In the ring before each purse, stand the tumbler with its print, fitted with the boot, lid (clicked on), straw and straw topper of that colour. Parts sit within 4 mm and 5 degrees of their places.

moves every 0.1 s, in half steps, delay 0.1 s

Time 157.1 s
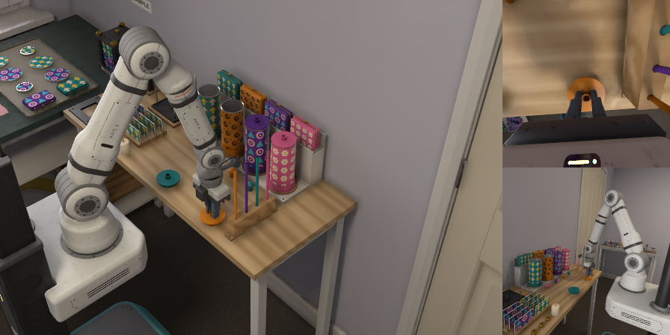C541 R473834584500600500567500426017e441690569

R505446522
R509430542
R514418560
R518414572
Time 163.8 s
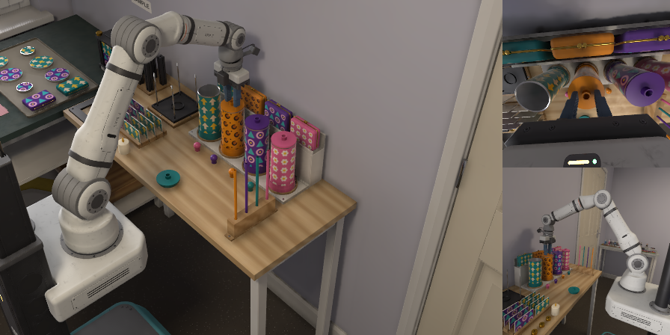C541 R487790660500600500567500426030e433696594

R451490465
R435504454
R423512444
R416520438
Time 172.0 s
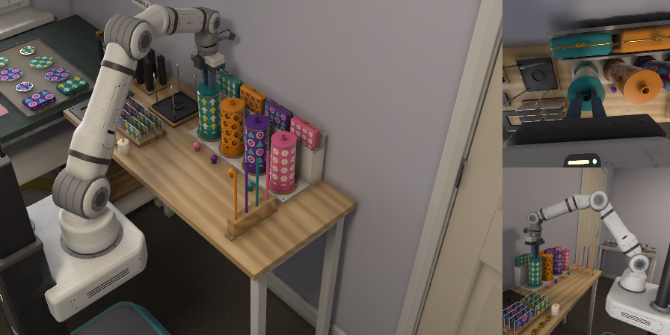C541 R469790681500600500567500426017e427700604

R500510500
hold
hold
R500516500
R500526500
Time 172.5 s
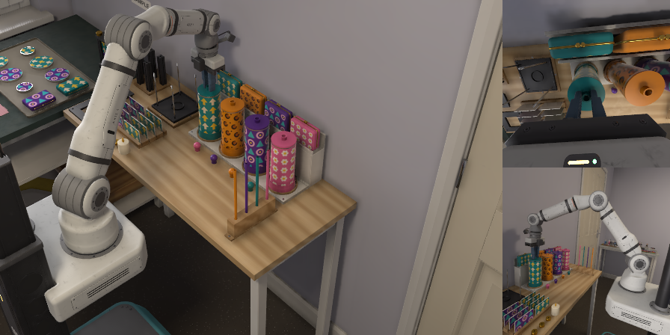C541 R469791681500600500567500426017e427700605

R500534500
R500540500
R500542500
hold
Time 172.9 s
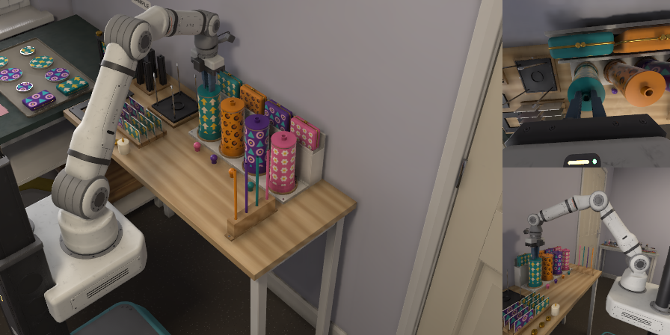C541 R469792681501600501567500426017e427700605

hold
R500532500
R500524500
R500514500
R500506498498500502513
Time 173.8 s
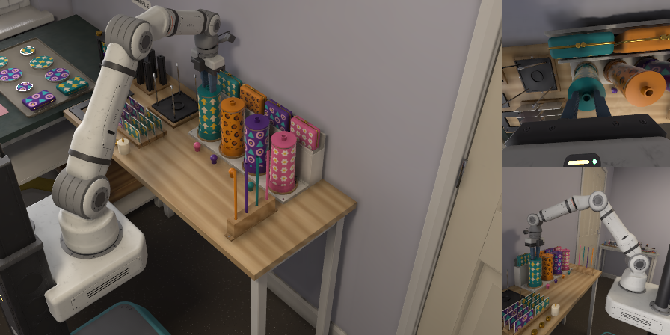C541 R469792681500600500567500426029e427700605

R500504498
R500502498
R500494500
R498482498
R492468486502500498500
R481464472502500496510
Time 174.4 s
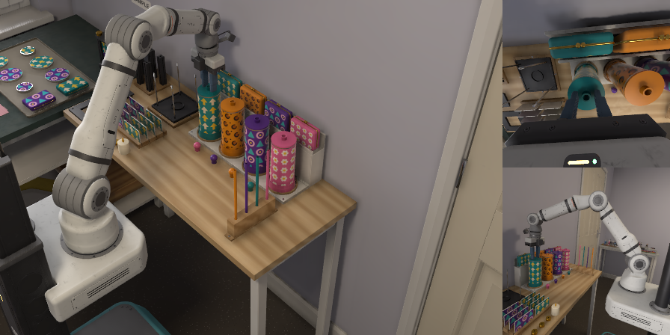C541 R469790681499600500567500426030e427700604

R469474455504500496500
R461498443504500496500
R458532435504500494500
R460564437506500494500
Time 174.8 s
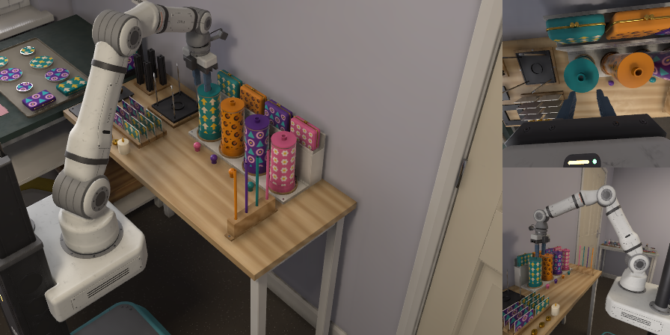C541 R463786673502600503567500426040e421692595

R469590451506500494500
R479604467506500494500
R494612486506500494500
R504612502506500494500
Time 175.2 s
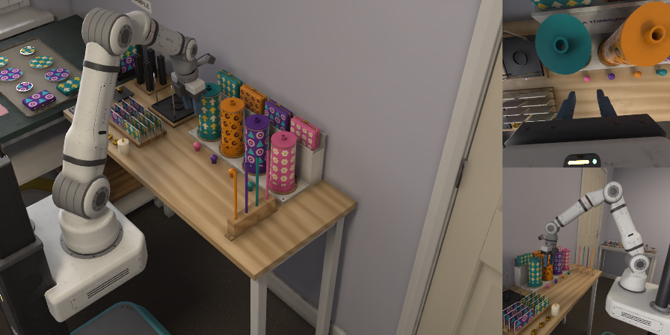C541 R456803662507600507567500426040e418689591

R508600510504500494500
R508584510504500496500
R506558506
R504534502
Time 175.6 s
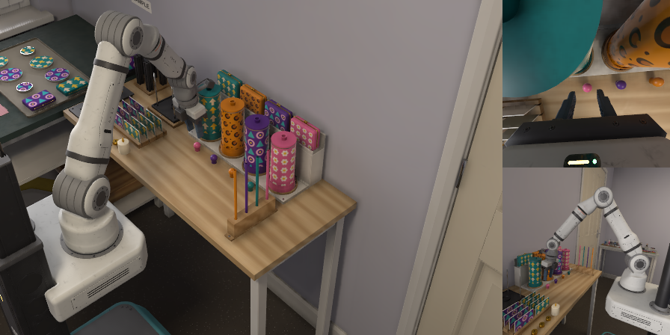C541 R457824663511599510567500426040e423696602

R500514502
hold
R500500500
hold
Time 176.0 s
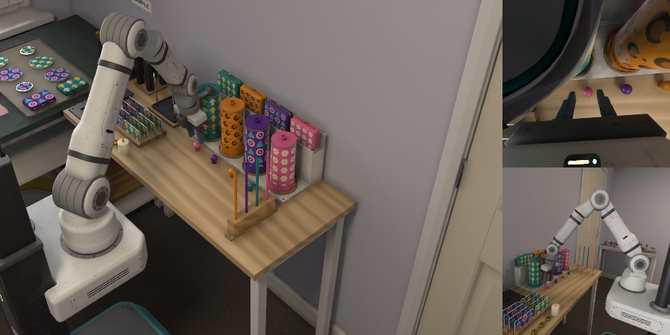C541 R458828663511599510567500426040e424699604

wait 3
R500506498
R502516498
R502532498
R502540498
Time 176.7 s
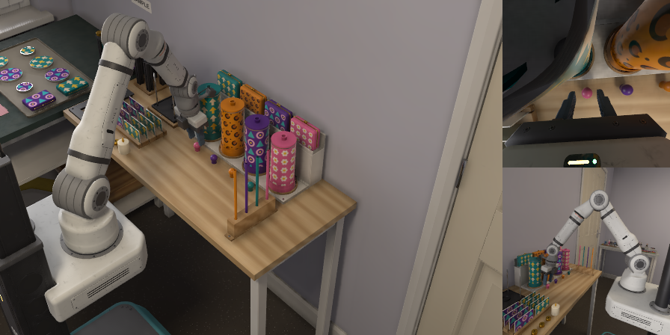C541 R458831663511599511567500426040e425700605

R502536498
R500524498
hold
R500502500
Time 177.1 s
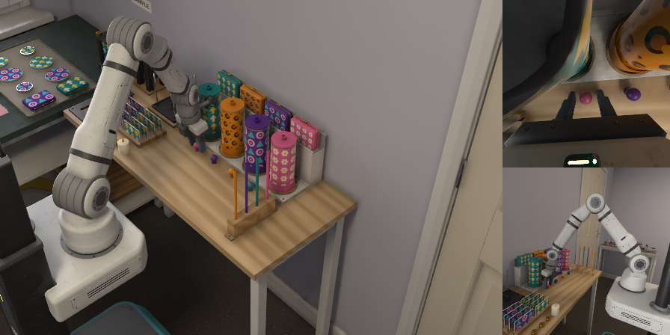C541 R458837663511599510567500426040e427703608

hold
R500500500500500500496
hold
R500500500500500500496
R500500500500500500496
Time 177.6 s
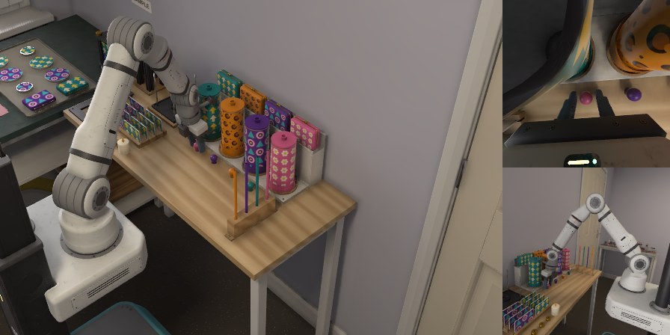C541 R458837663511599510567500426036e427703609

R500500500500500500496
R500498500500500500496
R500498500500500500496
R500500500500500500496
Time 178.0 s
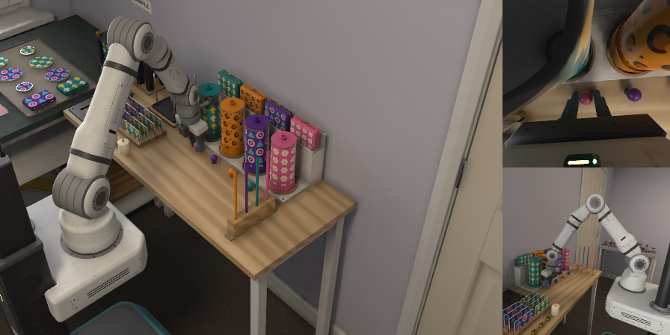C541 R458837663511599510567500426028e427704609

R500500500500500500496
R500500500500500500496
hold
R500500498500500500496
R500494498
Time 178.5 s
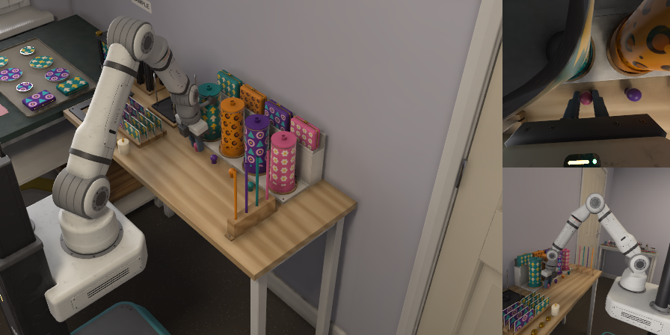C541 R458837663511599510567500426023e427704609

R500486500
R504470494
R514456482
R527442463
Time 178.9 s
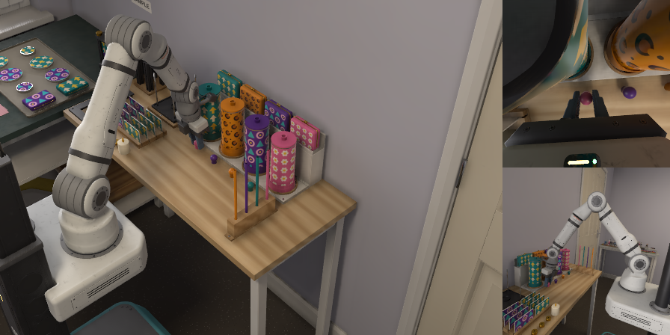C541 R459833662511599510567500426022e426702607

R541434449
R548434437
R552434431
R554436429
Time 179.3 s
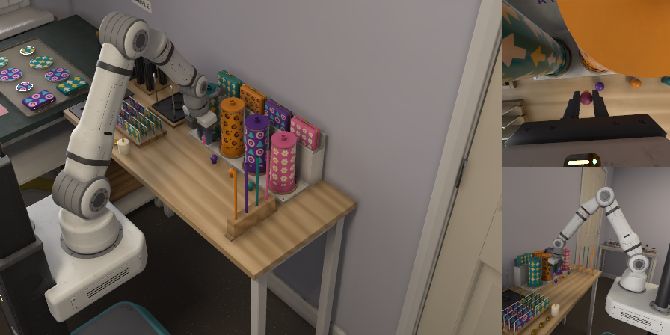C541 R467820651511599511567501426022e426694595

R554436429
R554438429
R554438429
R556438429498500498500
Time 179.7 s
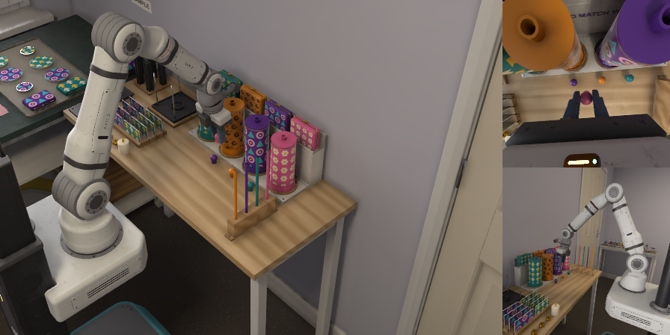C541 R479807636511599511567501426022e425687581

R556438429
R556438429
R556438429
R556438429
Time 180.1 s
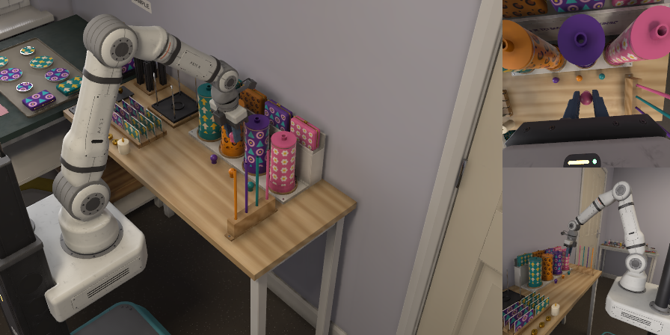C541 R491794621511599511567500426022e423683570

R556438429
R556440429
R556442429
R552448435
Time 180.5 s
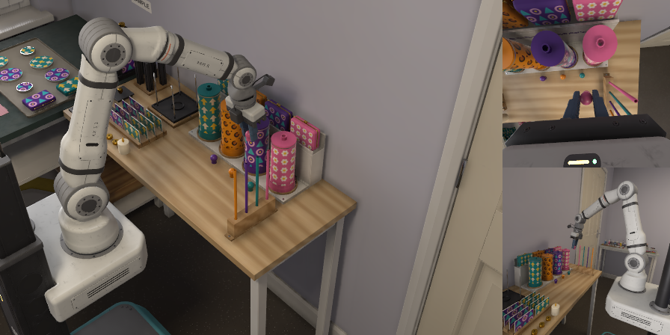C541 R502781606511599511567500426022e422681562

R545456443
R535470457
R523482471
R512492484
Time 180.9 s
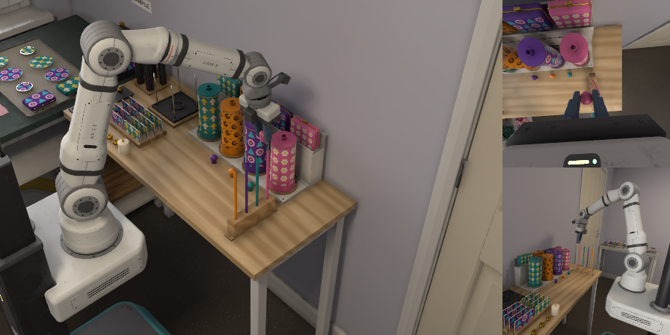C541 R511773595511599511567500426022e423681558

hold
hold
hold
hold
R500500500
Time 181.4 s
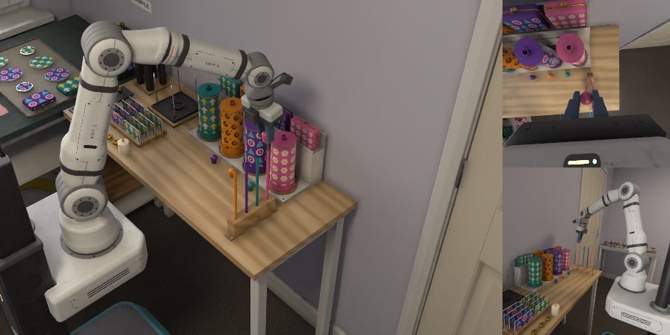C541 R512772594512599510567500426022e423681558

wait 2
R504502492500500500490
R506504486
R507514480
R508524482
R506526488
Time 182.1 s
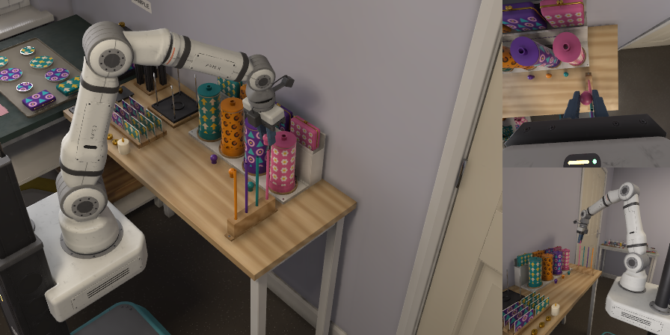C541 R513773592512599511567500426022e424681557

R502524496
R500522498
R500522500
R500520500
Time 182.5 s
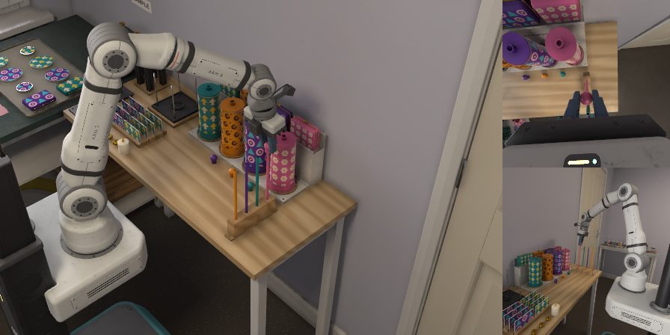C541 R513779590512599511567500426022e426682558

R500520500
R500514500
hold
hold
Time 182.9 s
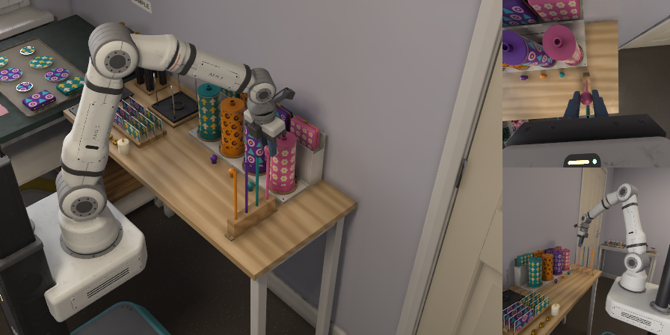C541 R513781590512599511567500426022e427682558

R500502500500500502506
R500490500
R500466500
R500438500
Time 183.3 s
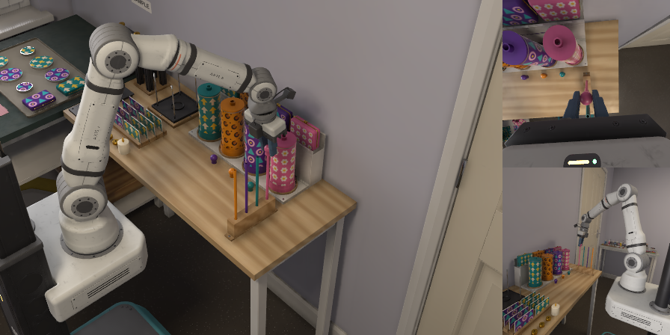C541 R514780590511599511567501426022e427682558

R500422502
R506414506
R516408514
R527406521
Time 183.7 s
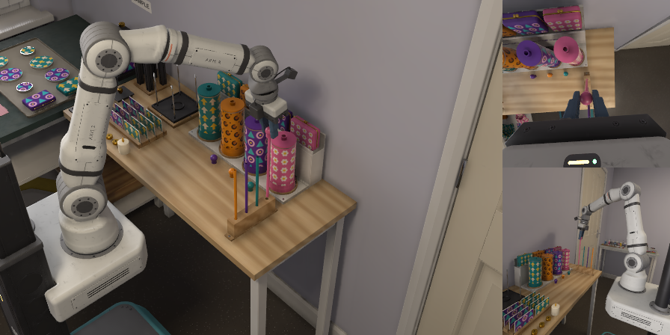C541 R514763591511599511567500426022e423680556

R535408529
R541410533
R545412537
R545418537
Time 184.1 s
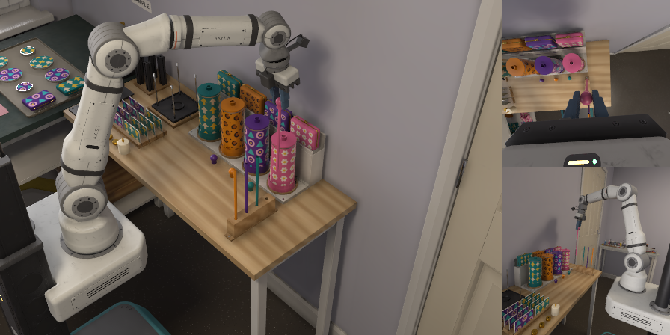C541 R522744597511599511567500426022e427682559

R541428533
R533442527
R522460517
R514478512
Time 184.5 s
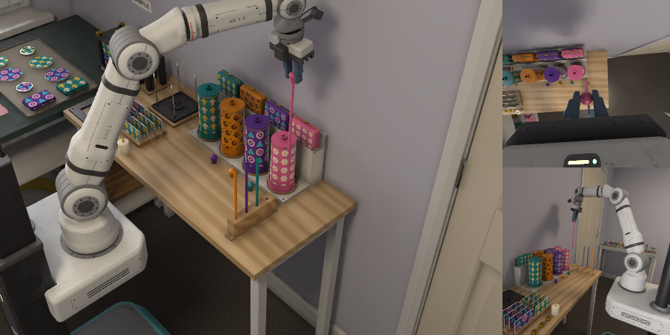C541 R530729603511599511567500426022e437686563

R506490506
hold
hold
R500500498
hold
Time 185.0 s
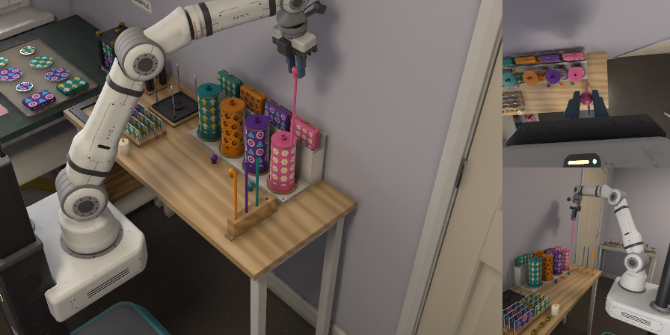C541 R531727604511599511567501426022e440688565

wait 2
R496500510500500500490
R493500522
R485500542
R481502557
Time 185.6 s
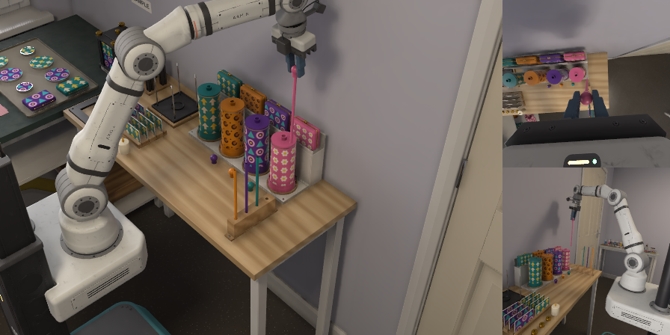C541 R530728606511599511567501426022e439688565

R481506557
R485514546
R491520526
R496524508
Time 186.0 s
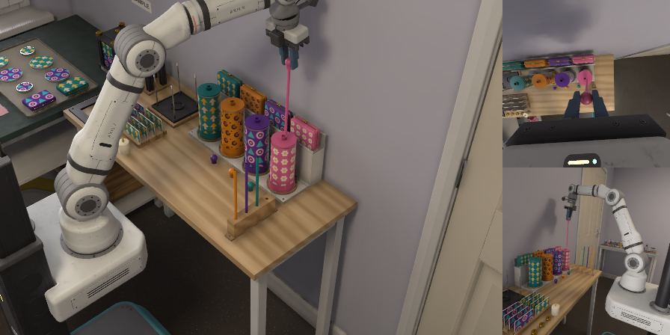C541 R527729617511599510567500426022e439689570

R498526500
R500530498
R500544500
R500566500
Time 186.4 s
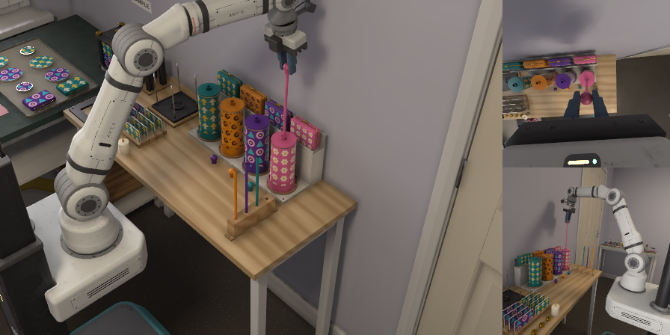C541 R526734618511599511567500426022e438688569

R500584500
R500596500
R500600500
R500602500
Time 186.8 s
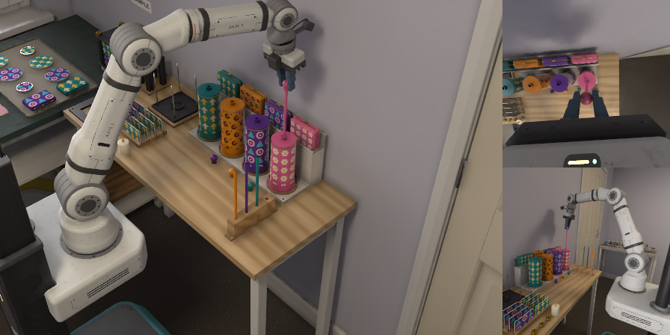C541 R526749618511599511567500426022e437688569

R500600500
R500594500
R500576500
R500558500
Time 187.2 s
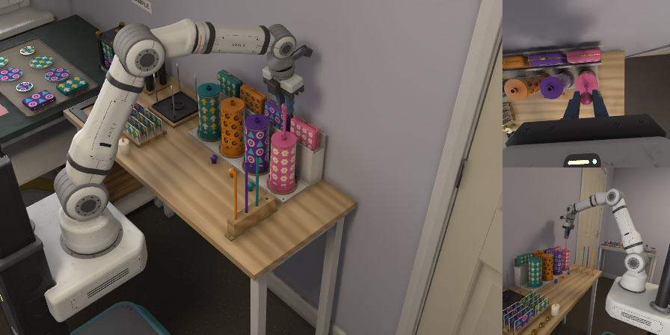C541 R526768618511599511567501426022e439689570

R500542500
R500530500
R500516500
hold
